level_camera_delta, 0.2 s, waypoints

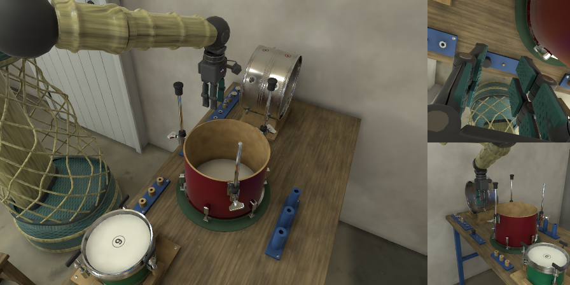R 9 578 792, 0 100 -1, -46 -1 -89, 38. Base. Camera 1556, 1 70 71, 100 -2 0

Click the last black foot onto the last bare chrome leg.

R475550520501500500500 B500500500
